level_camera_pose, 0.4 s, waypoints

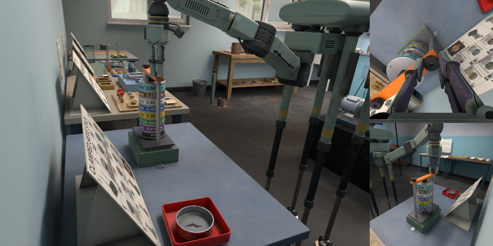R -83 158 890, 0 100 0, -31 0 -95, 26. Base. Camera 525, 2 37 93, 100 -5 0
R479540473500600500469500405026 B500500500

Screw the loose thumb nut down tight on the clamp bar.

R479539472500600500406500466023
